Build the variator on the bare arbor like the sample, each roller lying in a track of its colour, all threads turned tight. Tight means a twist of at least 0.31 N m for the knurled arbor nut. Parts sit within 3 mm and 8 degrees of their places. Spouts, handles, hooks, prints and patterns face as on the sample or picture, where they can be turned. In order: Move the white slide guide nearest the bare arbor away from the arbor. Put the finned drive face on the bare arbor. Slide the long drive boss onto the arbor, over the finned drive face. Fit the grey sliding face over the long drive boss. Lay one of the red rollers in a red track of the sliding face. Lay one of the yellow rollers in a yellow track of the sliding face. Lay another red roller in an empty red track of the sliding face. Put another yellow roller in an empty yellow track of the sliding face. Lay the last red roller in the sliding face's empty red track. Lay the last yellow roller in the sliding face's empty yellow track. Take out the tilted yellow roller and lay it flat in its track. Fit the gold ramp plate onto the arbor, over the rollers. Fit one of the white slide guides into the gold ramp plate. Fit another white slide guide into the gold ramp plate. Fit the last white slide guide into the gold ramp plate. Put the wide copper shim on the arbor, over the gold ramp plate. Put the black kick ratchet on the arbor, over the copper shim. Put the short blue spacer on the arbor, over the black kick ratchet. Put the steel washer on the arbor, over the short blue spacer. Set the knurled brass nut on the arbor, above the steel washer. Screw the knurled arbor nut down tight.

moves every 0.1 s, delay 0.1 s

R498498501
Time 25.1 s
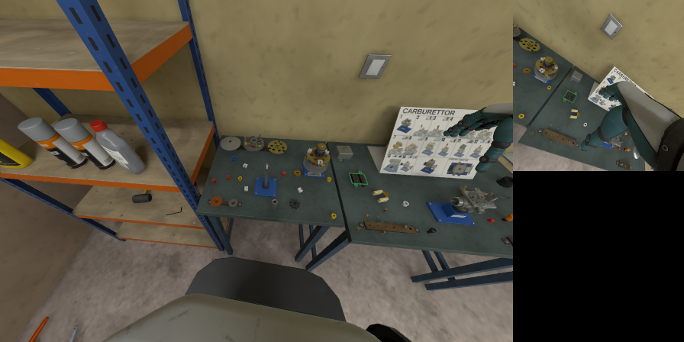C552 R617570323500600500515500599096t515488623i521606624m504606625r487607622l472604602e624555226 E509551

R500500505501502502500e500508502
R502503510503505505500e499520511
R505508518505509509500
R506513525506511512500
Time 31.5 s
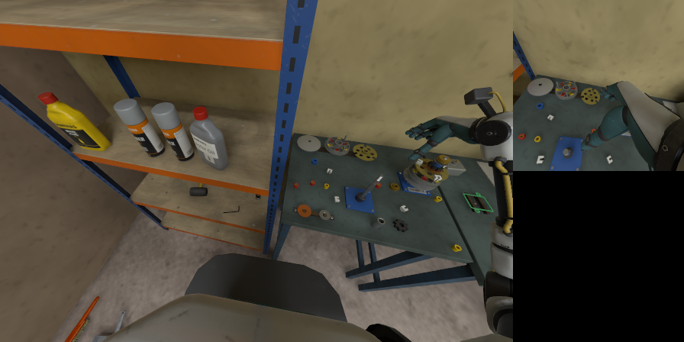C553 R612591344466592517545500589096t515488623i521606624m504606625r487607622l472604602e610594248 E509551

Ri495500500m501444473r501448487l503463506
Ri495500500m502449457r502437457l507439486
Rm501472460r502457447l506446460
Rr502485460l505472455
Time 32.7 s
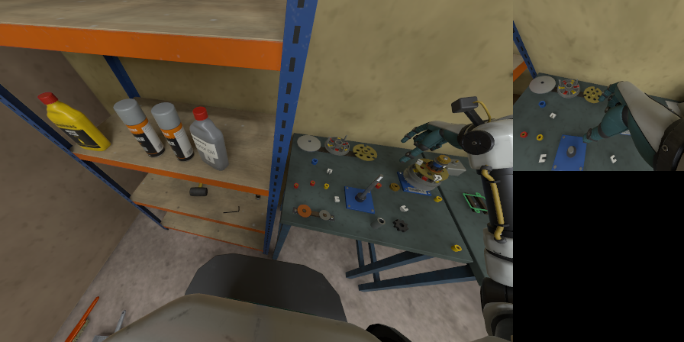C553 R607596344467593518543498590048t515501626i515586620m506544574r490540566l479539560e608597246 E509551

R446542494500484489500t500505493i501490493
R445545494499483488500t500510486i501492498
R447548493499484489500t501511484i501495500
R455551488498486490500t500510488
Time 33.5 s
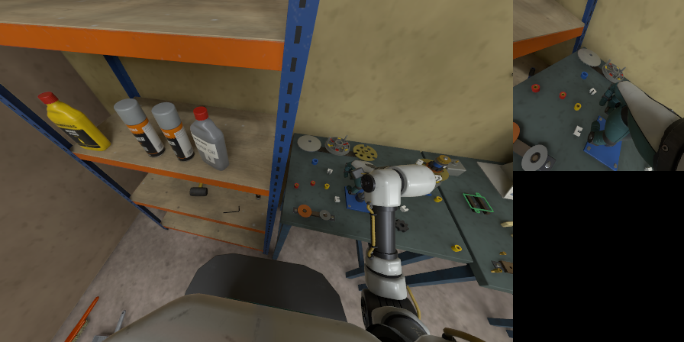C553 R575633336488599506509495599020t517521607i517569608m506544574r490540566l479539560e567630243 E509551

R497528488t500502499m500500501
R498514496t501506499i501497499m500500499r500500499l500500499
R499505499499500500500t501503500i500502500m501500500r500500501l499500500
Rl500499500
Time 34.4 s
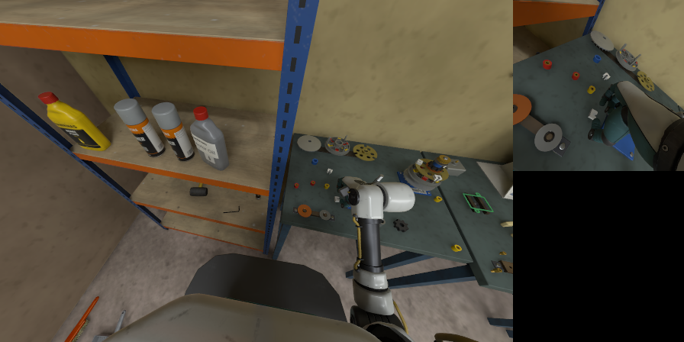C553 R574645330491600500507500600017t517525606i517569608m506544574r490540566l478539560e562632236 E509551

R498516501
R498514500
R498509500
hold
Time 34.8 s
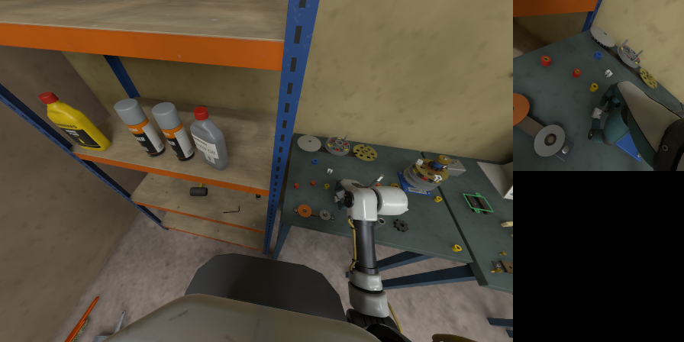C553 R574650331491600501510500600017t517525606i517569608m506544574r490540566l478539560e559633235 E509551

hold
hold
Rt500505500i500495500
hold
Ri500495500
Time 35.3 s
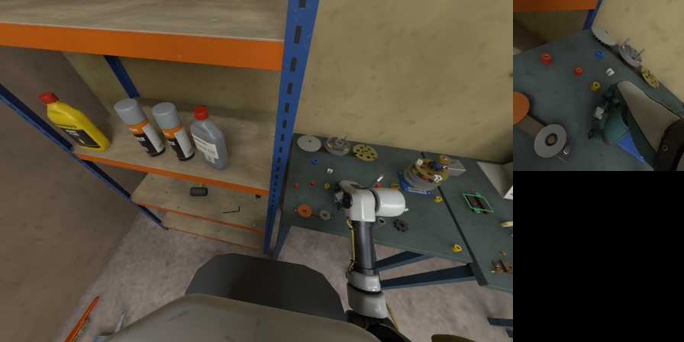C553 R574652331491600501510499600013t517527606i517567608m506544574r490540566l478539560e558633235 E509551

Ri500495500
Rt500501500i500495500
Rt500497500i501495500
Rt500499500i500499500
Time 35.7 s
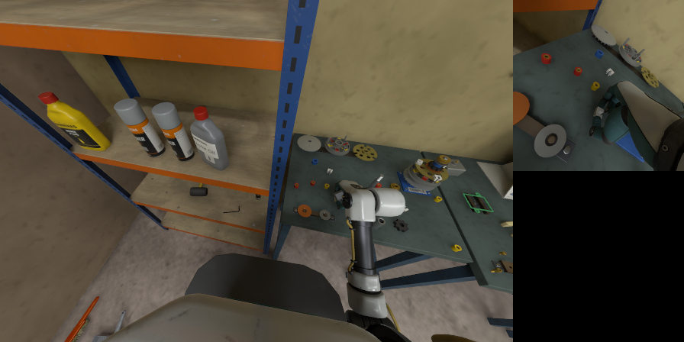C553 R574652331491600501510499600008t517529606i518562608m506543574r490540566l478539560e558633235 E509551

Rt500502499i500498498m500500499r500500499l501500499
Rt501507498i501496497m500500497r500500497l501500497
Ri501494497
R499496501m500500497r500500497l501500497
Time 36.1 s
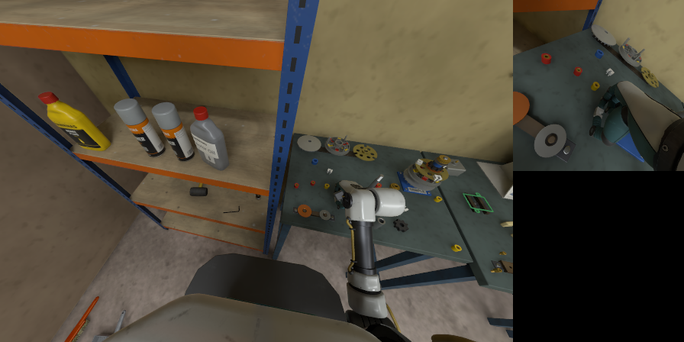C553 R574652331491600501510499600007t518530606i518561607m506544572r490540565l479539558e558633235 E509551

R500490502t500506498i501492497m500500497r500500497l501500497
R503484511499500499500m500500497r500500497
R507480523499501499500m500500497r500500497l500500498
R512479537499502498500t500506497m500500497r500500497l500500498
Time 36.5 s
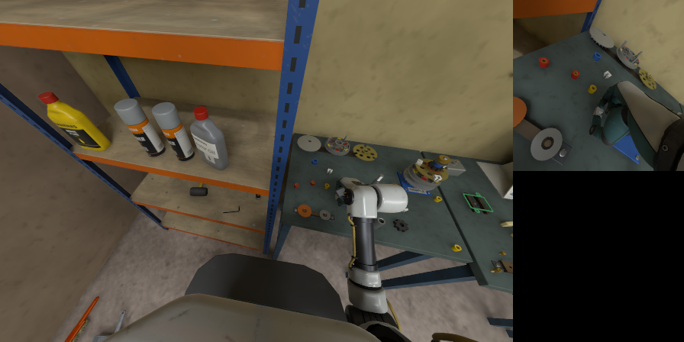C553 R575648333492600501510500600006t518531607i518561608m506544569r490540561l480539555e559633237 E509551

R518478548499503498500
R524477553500505498500m500500497r500501497l500501498
R531476552501507499500
R540479537502511500500
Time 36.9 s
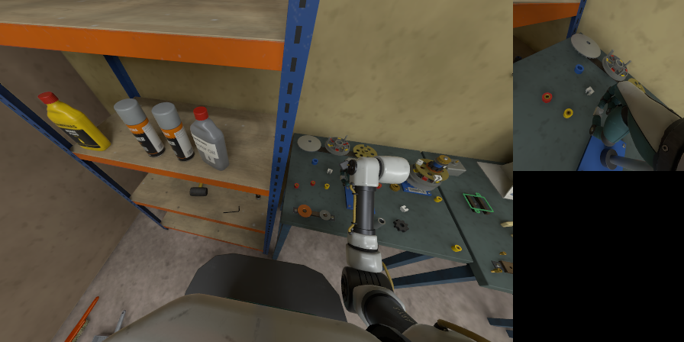C553 R582640350493600500515501599006t518531607i518561608m506544565r491541558l479540553e561628256 E509551

R551482515503515502500m500501498r499501499l500501499
R555489488503520503500
R554495467503522503500
R548501455502523501500r500501499l500501499
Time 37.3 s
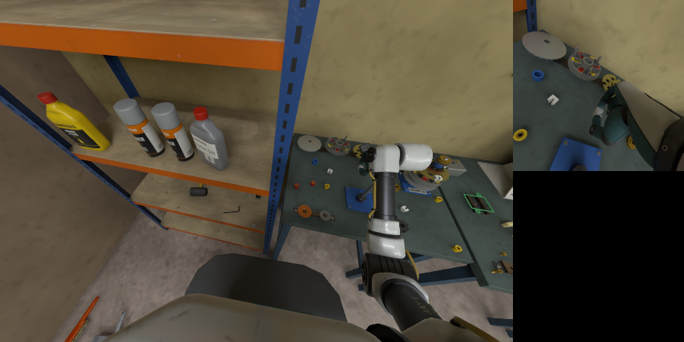C553 R601635355491599505535499594006t518531607i518561608m506545563r490542557l478541551e573621262 E509551

R544506451500524499500
R543509452499525498500
R545512455498525497500
R548514458498522498500
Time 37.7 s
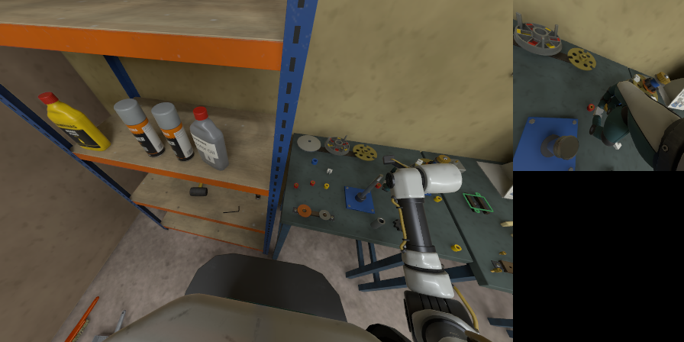C553 R619638337494599508562498578007t518531607i518561608m506545563r490542556l478542551e588619243 E509551

R551516461498520499500
R551516465499516500500
R550516469500514500500
R542515475501511501500
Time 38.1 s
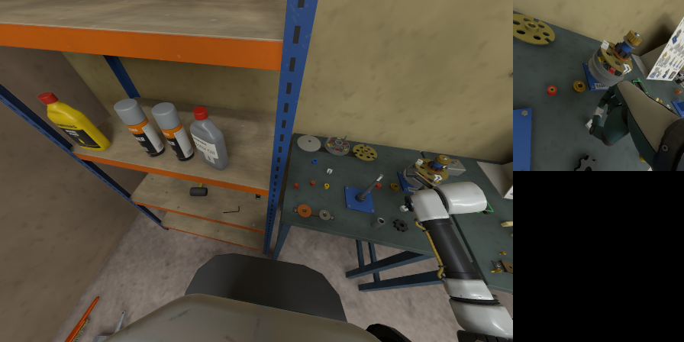C553 R638644323496600507579499561007t518531607i518561608m506545563r490542556l478542551e600610228 E509551

R532515482501508501500
R518512490
R508510496
R501506499
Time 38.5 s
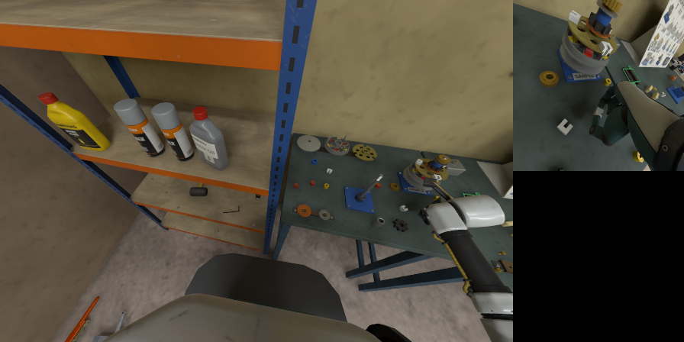C553 R649650317496600509584499554007t518531607i518561608m506545563r490542556l478542551e606603222 E509551

R499503500
hold
hold
R499500500500501501500t500503498i501496498
R499500500501501501500t500500501i500499500
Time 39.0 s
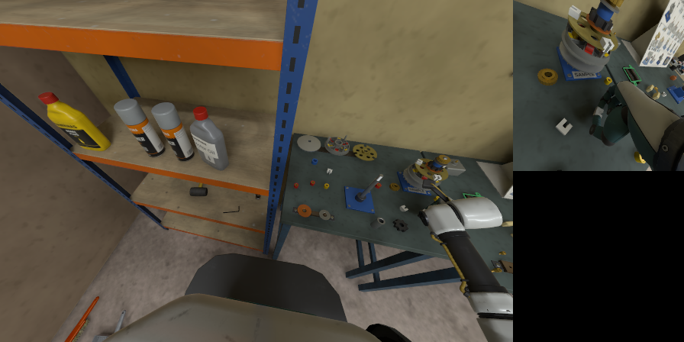C553 R650651317496600509584499554006t518531607i518561608m506545563r490542556l478542551e605604222 E509551

R499500500501500501500t500498500i500502500
Rt500495501i500504500
Rt499492501i499509499m500499503r500499502l500499501
Rm500500506r500497503l501497503
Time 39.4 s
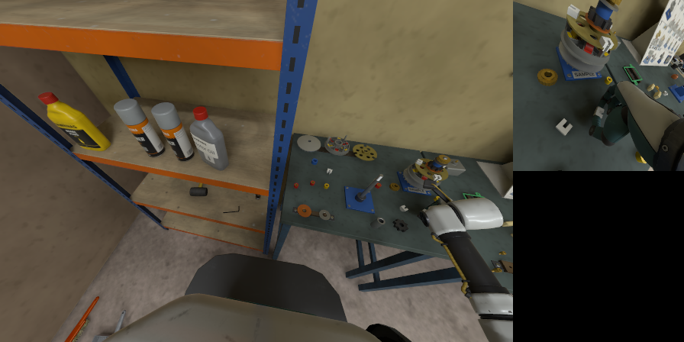C553 R650652317495599509585499553010t518529607i518563609m506545563r490542556l478542551e605604222 E509551

Rt499498499i499504499m500500506r500499506l500499504
Rm500500506r500499504l500499503
Ri500499500m500499505r500500503l500499506
R499496500m500499504r500500502
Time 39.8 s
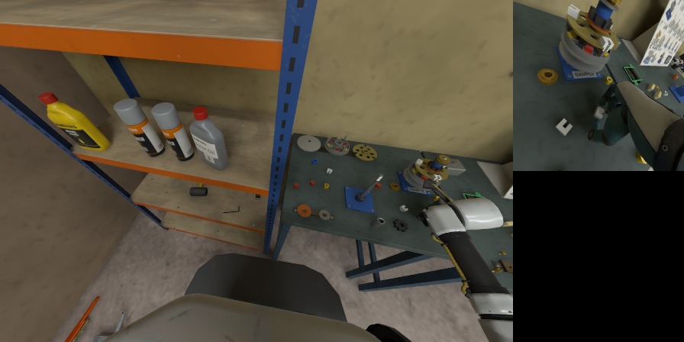C553 R650652317495599509585499553018t517524607i517570607m506544570r490540561l478540554e605604222 E509551

R499493500r500500502
R499490500r500500502
R499489499r500500502
R499491500m500500501r500500502
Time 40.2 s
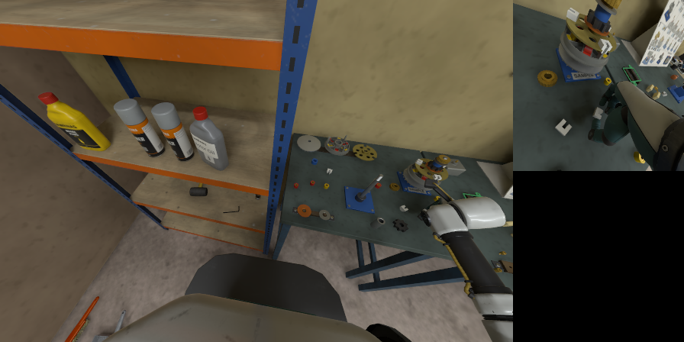C553 R650650317495599509585499553017t517525606i517569608m506543574r490540564l478539559e606603221 E509551

R499494500r500500502
hold
hold
hold
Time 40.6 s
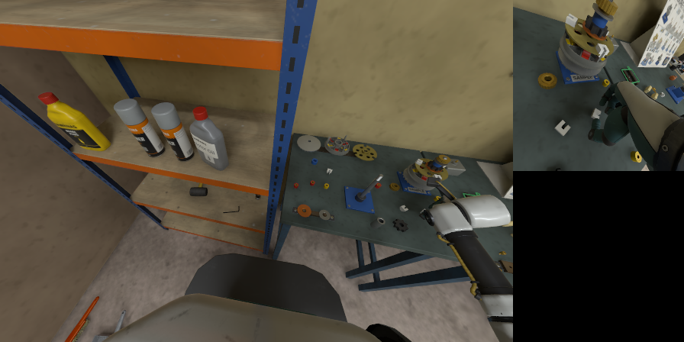C553 R649648317495599509585499553017t517525606i517569608m506543574r490540566l478539559e607601221 E509551

Rt500499502i500503502
Rt501489510i499514505m499505512r500500506l501500502
Rt501470515i500538507m498525533r498508527l501500515
Rt499452506i503547502m497565538r496543547l497521541
Rt497452491i505543494m499578521r494580535l490561539
Rt496468486i504525491m500558502r498579512l490585507
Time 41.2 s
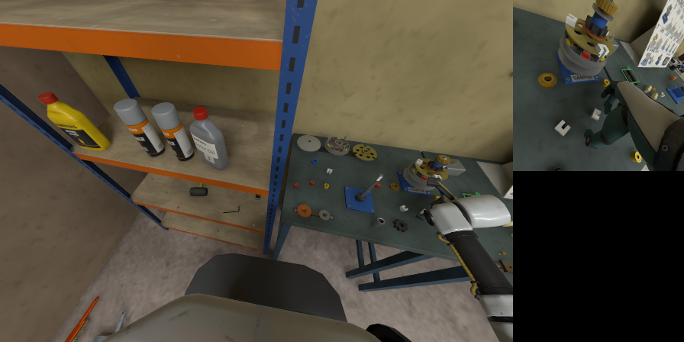C553 R650648317495599509585499553074t518496621i517604616m504567608r488548595l479539578e607601221 E509551

Rt499485489m501527494r501551491l493565485
Rm500511495r503519491l499527484
Rt501498497r502507495l500508491
R498494500t500503502m500501500r502499502l502500500
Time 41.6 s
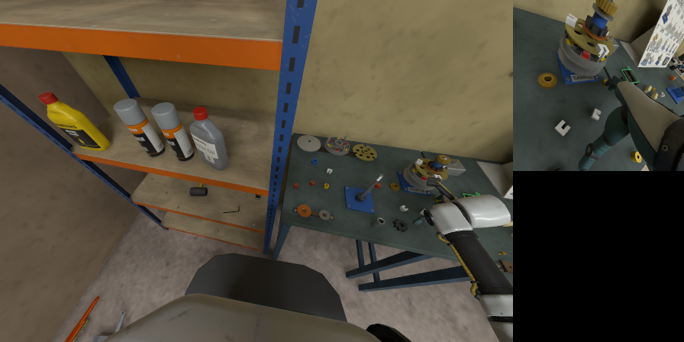C553 R650648317495599509585499553096t515464607i521629607m504627610r486628606l469622588e607601221 E509551

R495486501500501499500t500509507i500496503m500497502
R490472504501501499500t500503503i500500501m499500500
R483459508501501498500t500506504i500495503m500498501
R477449511501501498500t500498499i501498502m500498502
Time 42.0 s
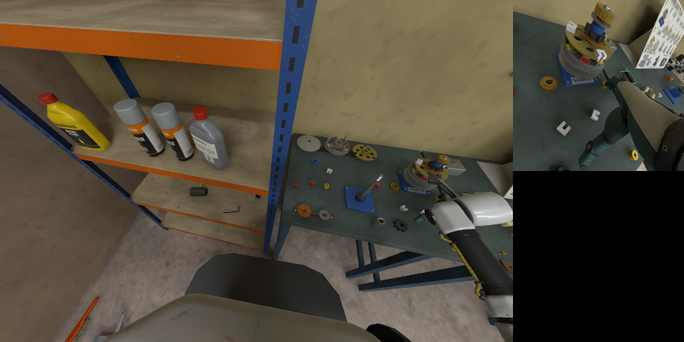C553 R648644318496599510585498553096t515470611i520627609m504627610r488627608l470622587e609599220 E509551

R471443515502501497500t500503502m500498501
R469442518t500511506i500495503m500496502
R466443521502499498500t500501500i499500500m500500501
R464446525502497499500t500505503i500497501m500498501
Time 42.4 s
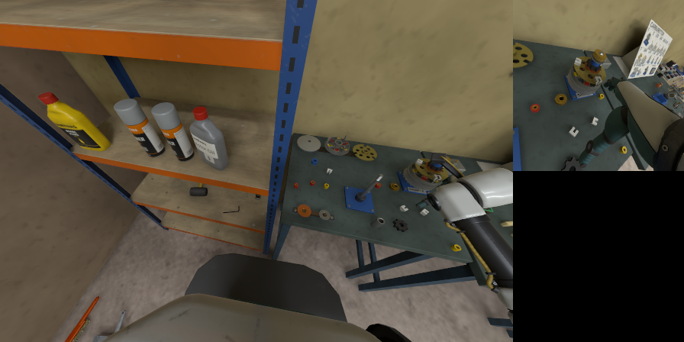C553 R639624323499599512586494551096t515473613i521624611m504625611r488627608l470622587e611596225 E509551

R461451530502494500500t500492495i500503499m500501500
R458462536502490502500
R455476543502486504500t500493496
R455490547503483505500
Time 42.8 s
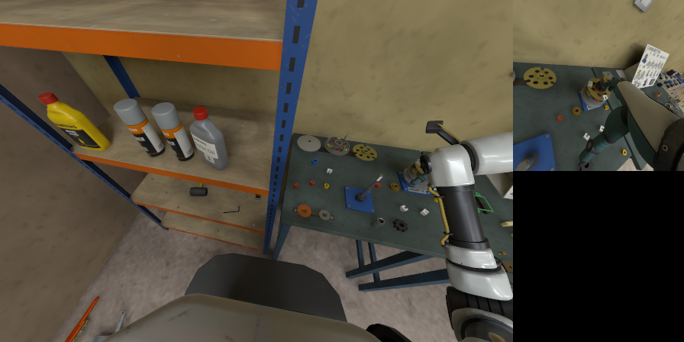C553 R625606333498599515582493557096t515471612i521625611m504625612r488627608l470622587e599608247 E509551

R456503549503480507500
R456510548504480507500
R454512546504480507500
R453513545504481506500
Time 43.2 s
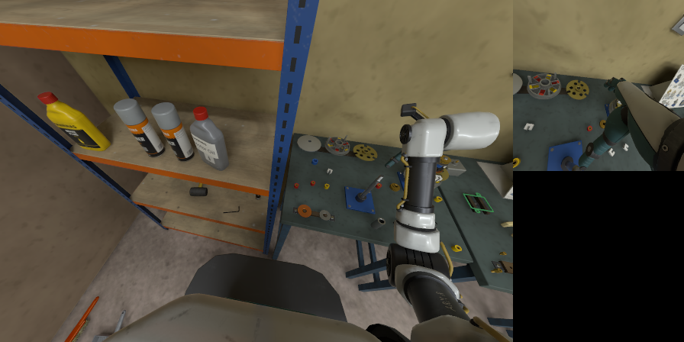C553 R608606352486598517566497575096t515468611i521626611m504625612r488627608l470622587e582613267 E509551

R452514545504482506500
R451517544504483506500
R452519543504484505500
R454523542503484504500
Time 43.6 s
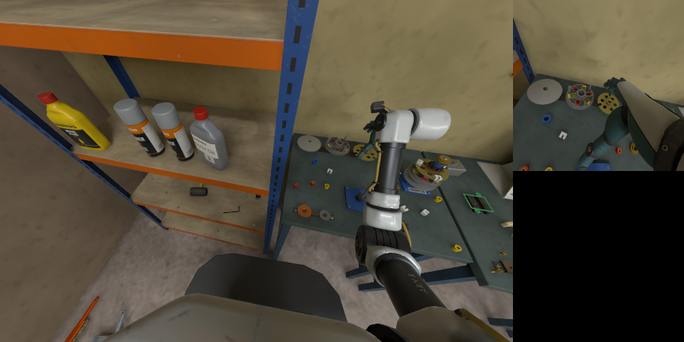C553 R590612369474595516546498589096t515468611i521626611m504625612r488627608l470622587e568613278 E509551

R455526542503484504500
R457529541502484504500
R458532541502484504500
R461533538502485503500
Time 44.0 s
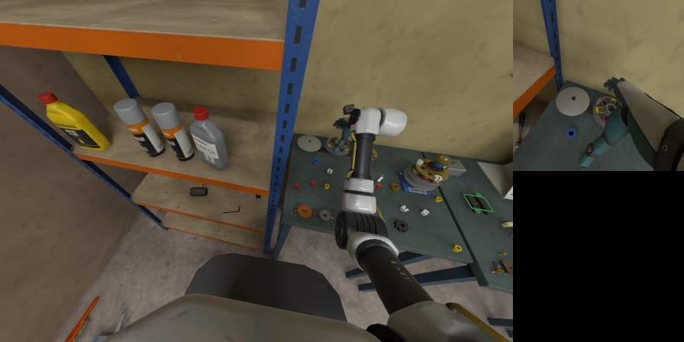C553 R573622385466593512526497596096t515468611i521626611m504625612r488627608l470622587e558609287 E509551

R466533534502487502500
R473529526501491502500
R482524517501494501500
R491516508501497501500
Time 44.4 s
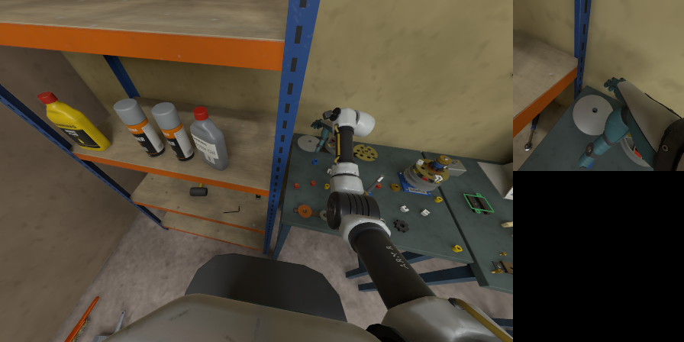C553 R559634398461592506508497600096t515468611i521625611m504625612r488627608l470622587e553599295 E509551

hold
hold
hold
hold
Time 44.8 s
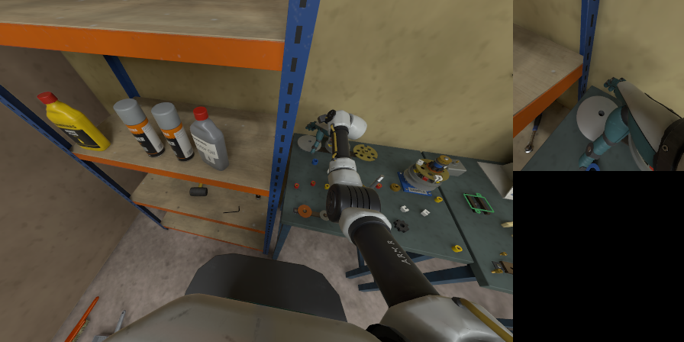C553 R557639401459591506505496600096t515468611i521625611m504625612r488627608l470622587e552596297 E509551

hold
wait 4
R501504498
R501511498500500499500
R501516498
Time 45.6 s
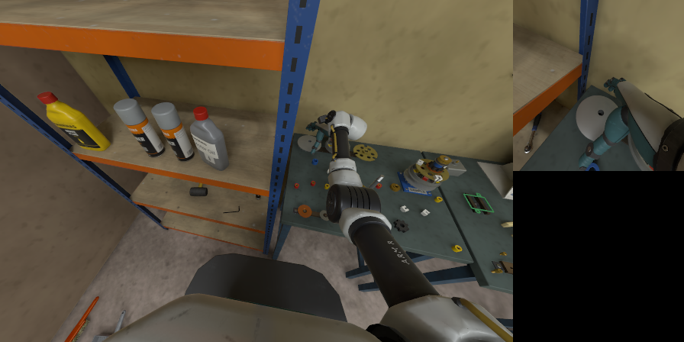C553 R558640401460591506506496600096t515468611i521625611m504625612r488627608l470622587e552596297 E509551

R500515499
R499514499500500500500
R499511499
R499507498
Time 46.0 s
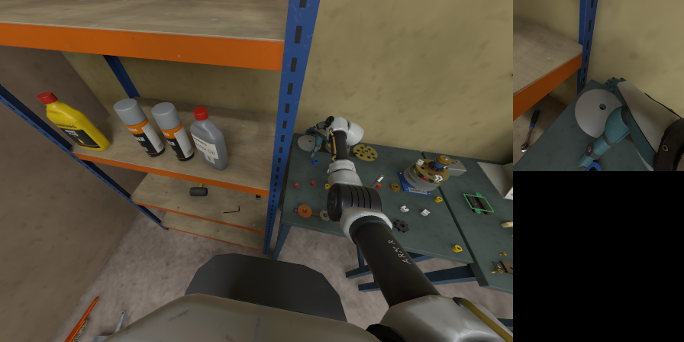C553 R558646400460591506506496600096t515468611i521625611m504625612r488627608l470622587e553596297 E509551

hold
hold
hold
hold
Rt500507506i500488509m500489509r500488509l501489510
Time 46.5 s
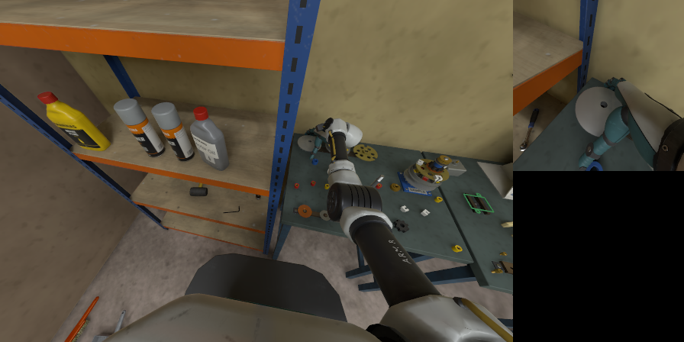C553 R558648400460592506506496600096t515468611i521625611m504625612r488627608l470622587e553596298 E509551

Rt500512508
Ri500487509m500488508r500487509l501489509
Rt500507504i500501499m500487507r500487506l501490508
R499499498t500504502m500488505r500487504l501489507
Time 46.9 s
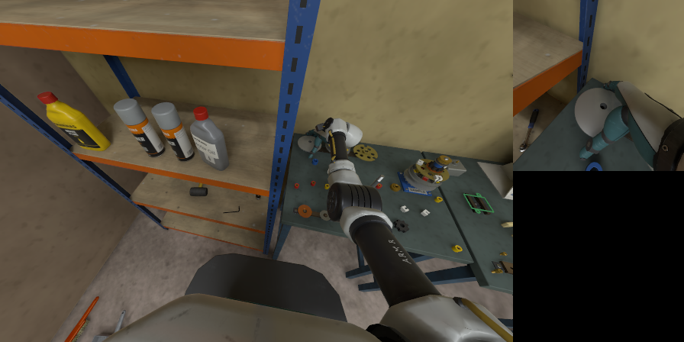C553 R558648401460592506506496600096t515479618i522618618m504613621r488613618l472610598e553595298 E509551

Rt500503501m500501499r500501500l500490506
Rt500506503r500504499
Rt500507504l500497502
Rt500511504l500502499
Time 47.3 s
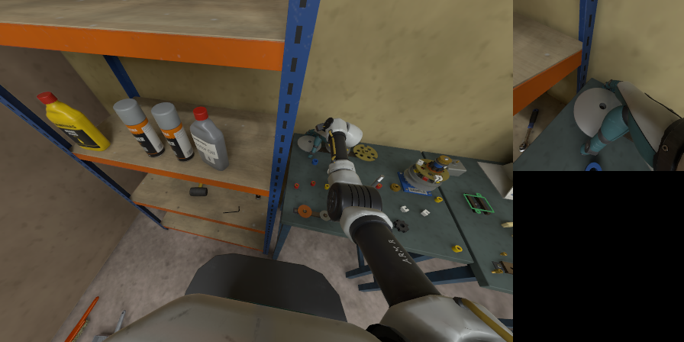C553 R558648400460592506506496600096t515484621i521620616m504613622r487612619l472599605e553595298 E509551

Ri500498501r500499500l500508495
Rt500502500i500496502m500498500
Rt500503501i500494503m500496501r500498501l501505497
Rt500504501i500494503r500499500l500502499
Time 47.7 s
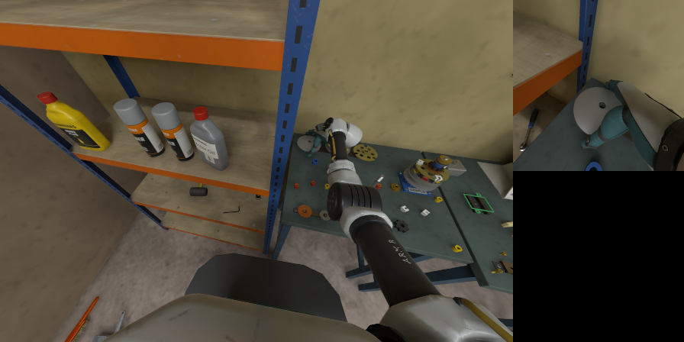C553 R558648400461592506506496600096t515491624i521619616m504613621r487612619l472604602e553595298 E509551

Rt500505501l500503498
Rr500499500
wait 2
Rt500512502i499492503m501494501r500499501
Rt500525503i499486505m501491502r500497501
Rt501531502i499483506m501489502r500496501
Rr501495502
Rm500489502r501496501
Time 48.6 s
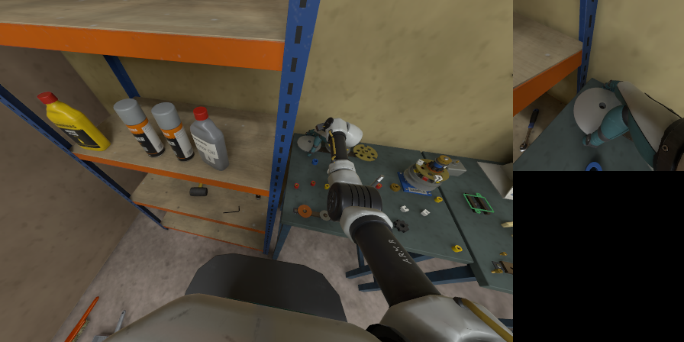C553 R558648401460592506506496600096t515497624i521617617m504611622r487610619l472606601e553595298 E509551

Rt500527501i499483505
Rt499526501i499482506r500495502
Rr500497501
R499496499
R499494499
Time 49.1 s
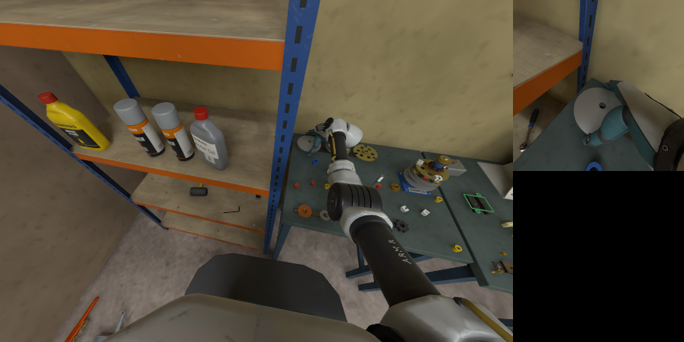C553 R558648401460592506506496600096t515497624i521617617m503611622r487609620l472606601e553595298 E509551

R499492499
R499491499
hold
Rt500528501i500484505r501497501
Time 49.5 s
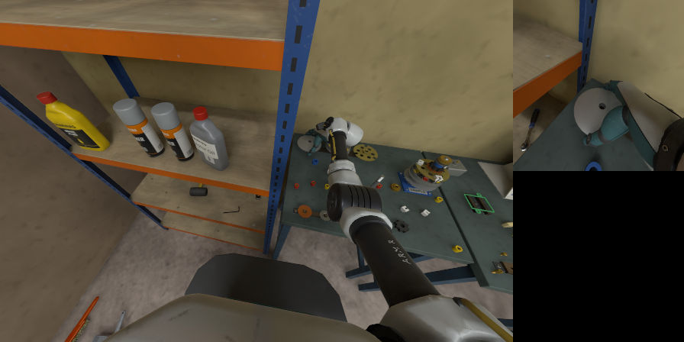C553 R558647400460592505506497600096t514497624i521616618m503611622r487609619l472606601e553596297 E509551

hold
hold
R499493499
R499491499
R500490499
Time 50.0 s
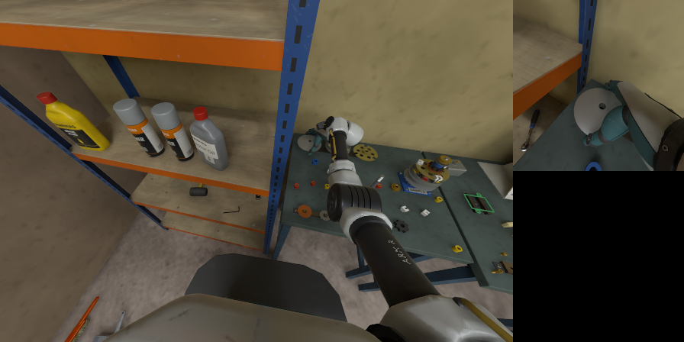C553 R558646400460591505506497600096t514496624i521616617m503611622r487609619l472606601e553596297 E509551

R500492498
R500493498
R499493499
hold
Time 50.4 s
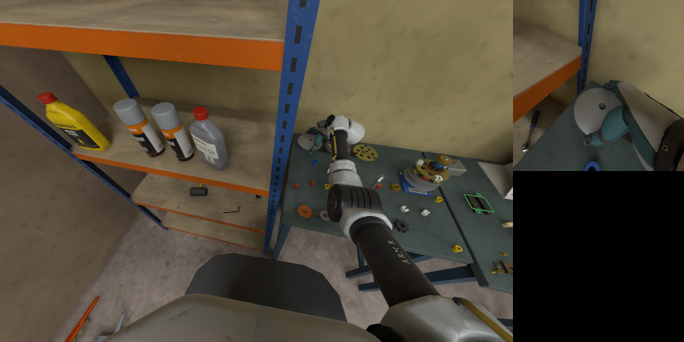C553 R558644400460591506506496600096t514496624i521616617m503611622r487609619l472606601e553596297 E509551

R499495499t502528501i500485505
hold
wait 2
R499496498
hold
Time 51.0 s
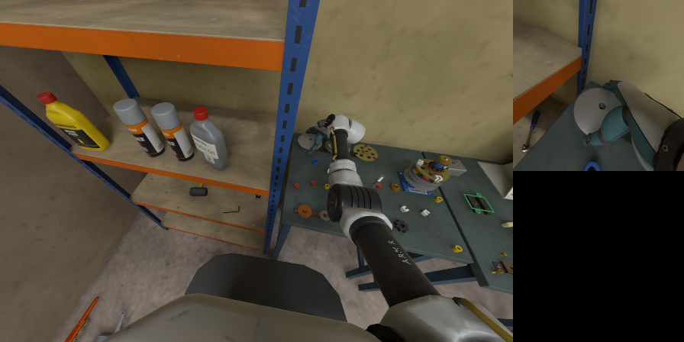C553 R558644400460591506506496600096t515496624i521616617m503610622r487609619l472606601e553596297 E509551

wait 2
R499493498
R499489498
R499486498
R500485498
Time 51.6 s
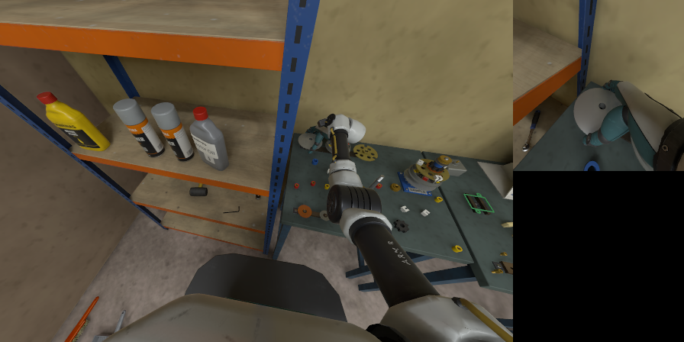C553 R558642400460591506506497600096t515496624i521616617m503610622r487609619l472606601e553597297 E509551

R502482495500499500500
R506476490500497501500
R514469480500494502500
R522463470501491503500
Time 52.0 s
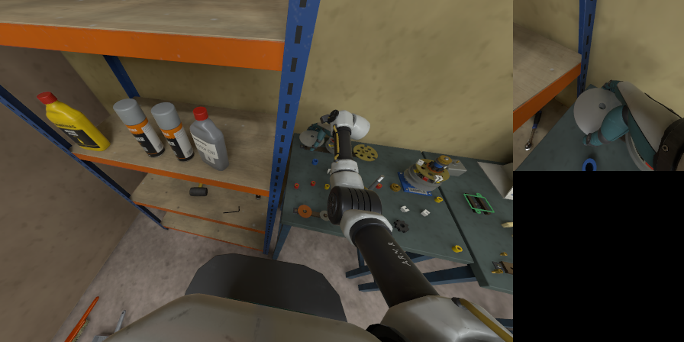C553 R559637398459591505504497600096t515496624i521616617m503610622r487609619l472606601e554598296 E509551

R528461460501488504500
R531461454501486505500i499486505r501496501
R532462450500484504500
R531464449500484503500
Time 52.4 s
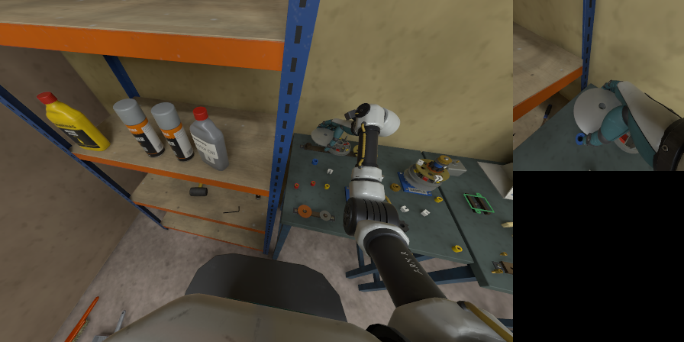C553 R569624385455589500491495599096t515496624i521616617m503610622r487608620l472606601e565602289 E509551

R528466447500483501500
R526469445500483499500
R525472443500482497500
R526475441499483497500
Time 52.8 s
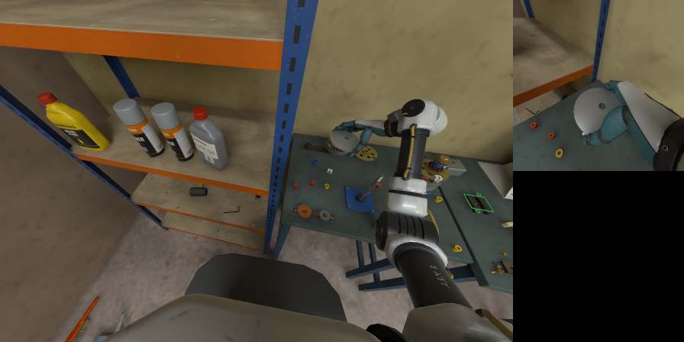C553 R579613366455589491470495595096t515497624i521616617m503610622r487608619l472606601e581602280 E509551

R526480440499483497500
R526487439499485497500
R524495442500486498500t500528502i500486505m501488503r501498501
R520502449500489499500
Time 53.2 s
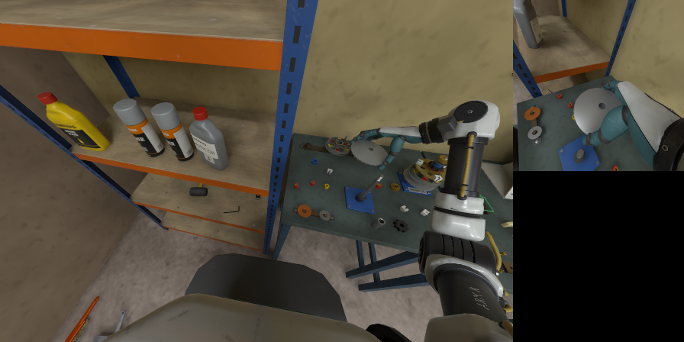C553 R589606344462591481450497587096t515497624i521616617m503610622r487608619l472606601e598599266 E509551

R514508464501492500500
R508510478
R502507491500498500500t500529501i500487504r500496502
hold
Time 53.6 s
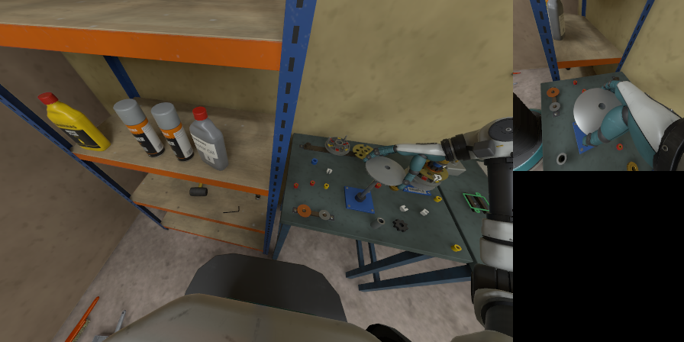C553 R596609329466591478441497581096t515496624i521616618m503610622r487609620l472606601e608595251 E509551

R499498499
Rr501494502
hold
R499498499
